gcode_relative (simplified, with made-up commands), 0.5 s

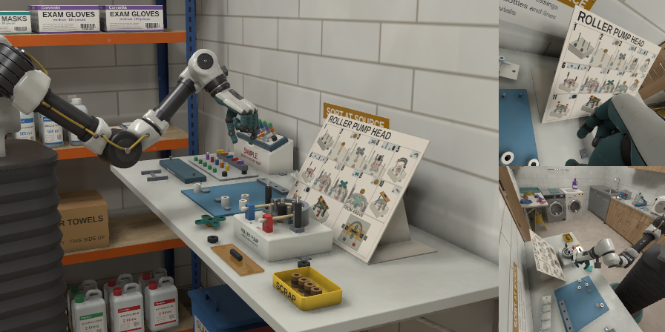R 566 -345 205, 0 0 -100, 58 -82 0, 17, tips 15 25 124, 15 69 126, 6 44 74, -10 40 66, -22 39 59. Base. Camera -451 -1739 554, 58 78 -24, 80 -60 0

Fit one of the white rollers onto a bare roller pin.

G91 G1 X-0.1 Y2.9 Z-106.5 A0.0 B0.0 C0.0 S16.4
